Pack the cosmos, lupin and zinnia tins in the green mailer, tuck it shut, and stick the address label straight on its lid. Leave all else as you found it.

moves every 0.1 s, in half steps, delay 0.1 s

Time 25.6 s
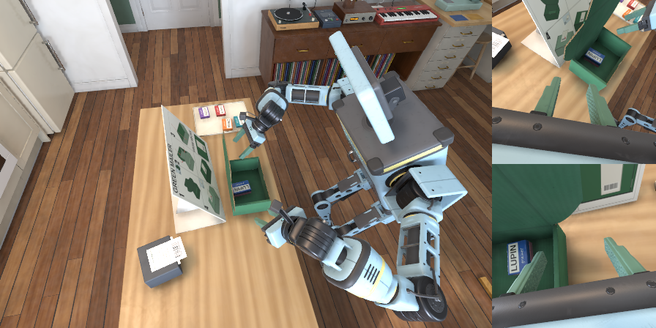C552 R494709439439577482472500596086e542697516 L517678342454567558578500562039e607676288

R478508609500506502500
R478512609500508504500
R478516611500508506500
R478518611500510508503
R480520609498512508500e566490571
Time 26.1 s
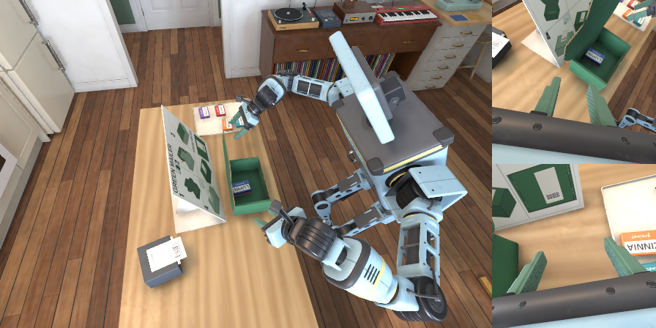C552 R489712469435575485478500597086e556697540 L516678342454567558578500562039e607676288

R478520609498512508500
R478520609498512508500
R481520603500510508500
R489512564500506506500
R495504522
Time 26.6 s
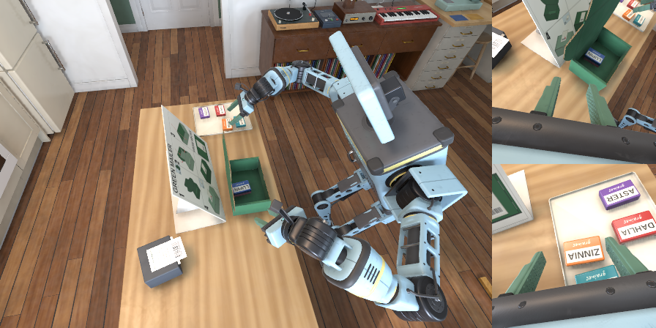C552 R484717498429570491488500599089e574695556 L516678342454567558578500562039e607676288

hold
hold
R486516497
R474534497
R472542495
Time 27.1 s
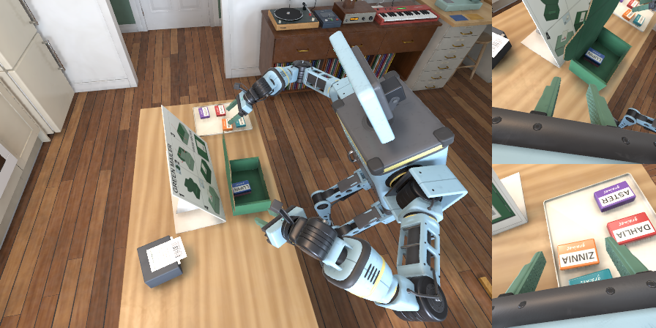C552 R481720498429569491488500599089e575695557 L517678342453567558578500562039e607676288

R478538495500502500500
R488536497
R496532500
R500522502
R502510500
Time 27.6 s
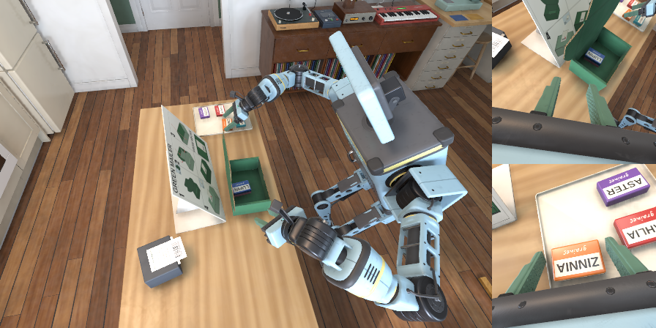C552 R477730498429570492489500599089e572699554 L517678342454567558578500562039e607676288

R500502500
hold
R500500500500500500479
hold
hold
